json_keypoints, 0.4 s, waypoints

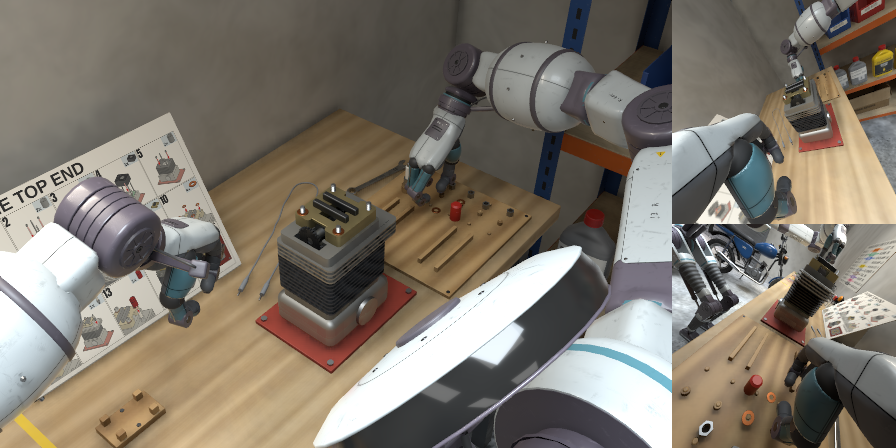R 690 -632 855, 1 1 -100, 1 100 1, 14, tips 24 34 134, 26 82 135, 9 55 92. L 617 -43 1047, 1 0 -100, -49 87 0, 12, tips 24 -35 134, 26 -81 136, 9 -54 93. Base. Camera -30 322 1786, 55 -53 -65, -70 -71 -1
{"right": {"points": [689.3, -632.9, 975.3, 689.9, -649.2, 855.2, 690.1, -615.3, 855.4], "thumb": [24.0, 34.1, 133.5], "index": [26.0, 82.2, 135.0], "middle": [8.8, 54.6, 92.5]}, "left": {"points": [616.2, -43.5, 1167.2, 609.1, -29.2, 1047.2, 624.8, -57.1, 1047.2], "thumb": [24.2, -35.1, 133.7], "index": [25.9, -81.1, 135.8], "middle": [8.7, -54.0, 92.9]}, "base": [0.0, 0.0, 0.000]}

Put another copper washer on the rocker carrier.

{"right": {"points": [677.8, -628.8, 950.4, 679.0, -646.4, 830.4, 679.2, -612.3, 830.3], "thumb": [24.1, 33.8, 133.5], "index": [26.0, 82.3, 134.9], "middle": [8.8, 54.8, 92.6]}, "left": {"points": [616.3, -43.8, 1166.9, 609.2, -29.5, 1046.9, 624.9, -57.4, 1046.9], "thumb": [24.3, -34.4, 133.8], "index": [26.0, -81.1, 135.8], "middle": [8.7, -54.0, 93.1]}, "base": [0.0, -0.1, 0.000]}
